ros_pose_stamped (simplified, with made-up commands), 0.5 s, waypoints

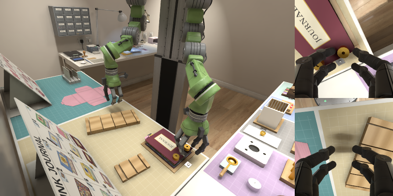R 454 -14 73, 0 0 -100, 22 98 0, 34, tips 18 -25 147, 18 25 147, -18 25 146, -18 -25 147. L 475 446 49, 0 0 -100, -76 65 0, 34, tips 18 25 147, 18 -25 146, -18 -24 146, -18 25 147. Base. Camera 937 581 518, -69 -53 -49, -63 78 5
right_pose: {position: {x: 0.4538, y: -0.0143, z: 0.0735}, orientation: {x: -0.110, y: -0.994, z: 0.000, w: 0.001}}
right_gripper: {position: 0.0340}
right_thumb: {thumb_x: 0.0182, thumb_y: -0.0251, thumb_z: 0.1469}
right_index: {index_x: 0.0184, index_y: 0.0250, index_z: 0.1466}
right_middle: {middle_x: -0.0184, middle_y: 0.0247, middle_z: 0.1462}
right_ring: {ring_x: -0.0184, ring_y: -0.0252, ring_z: 0.1466}
left_pose: {position: {x: 0.4750, y: 0.4456, z: 0.0490}, orientation: {x: -0.421, y: 0.907, z: 0.000, w: 0.000}}
left_gripper: {position: 0.0339}
left_thumb: {thumb_x: 0.0183, thumb_y: 0.0248, thumb_z: 0.1469}
left_index: {index_x: 0.0184, index_y: -0.0250, index_z: 0.1463}
left_middle: {middle_x: -0.0184, middle_y: -0.0244, middle_z: 0.1464}
left_ring: {ring_x: -0.0184, ring_y: 0.0246, ring_z: 0.1468}
base: {forward: 0.0000, left: 0.0000, turn_left: 0.000}

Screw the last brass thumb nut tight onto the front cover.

right_pose: {position: {x: 0.4540, y: -0.0142, z: 0.0734}, orientation: {x: -0.110, y: -0.994, z: 0.000, w: 0.001}}
right_gripper: {position: 0.0343}
right_thumb: {thumb_x: 0.0182, thumb_y: -0.0258, thumb_z: 0.1468}
right_index: {index_x: 0.0184, index_y: 0.0249, index_z: 0.1459}
right_middle: {middle_x: -0.0184, middle_y: 0.0248, middle_z: 0.1462}
right_ring: {ring_x: -0.0184, ring_y: -0.0245, ring_z: 0.1465}
left_pose: {position: {x: 0.4581, y: 0.4464, z: 0.0488}, orientation: {x: -0.846, y: 0.533, z: 0.000, w: -0.001}}
left_gripper: {position: 0.0343}
left_thumb: {thumb_x: 0.0183, thumb_y: 0.0249, thumb_z: 0.1469}
left_index: {index_x: 0.0184, index_y: -0.0251, index_z: 0.1462}
left_middle: {middle_x: -0.0184, middle_y: -0.0241, middle_z: 0.1464}
left_ring: {ring_x: -0.0184, ring_y: 0.0241, ring_z: 0.1466}
base: {forward: 0.0000, left: -0.0002, turn_left: 0.000}
